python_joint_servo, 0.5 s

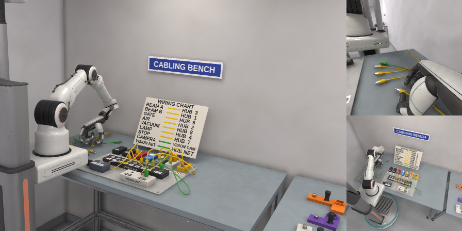R joints -16 59 70 -124 -117 102, 498 162 16, -35 -39 -85, -76 65 1, 12, tips 24 43 155, 25 91 156, 9 62 106, -14 57 94, -31 56 84. Torso joints 573. Base. Camera -961 -1194 671, 85 47 -22, 50 -87 6
arm.servo_j([-0.288, 1.036, 1.226, -2.168, -2.046, 1.777])
arm.gripper.move(0.012)
arm.move_thumb(0.024, 0.043, 0.155)
arm.move_index(0.025, 0.091, 0.156)
arm.move_middle(0.009, 0.062, 0.106)
arm.move_ring(-0.014, 0.057, 0.094)
arm.move_little(-0.031, 0.056, 0.084)
torso.move(0.573)
base.move(0.000, 0.000, 0.000)

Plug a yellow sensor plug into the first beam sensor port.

arm.servo_j([-0.255, 1.047, 1.257, -2.172, -1.957, 1.755])
arm.move_thumb(0.025, 0.043, 0.155)
arm.move_little(-0.030, 0.056, 0.084)
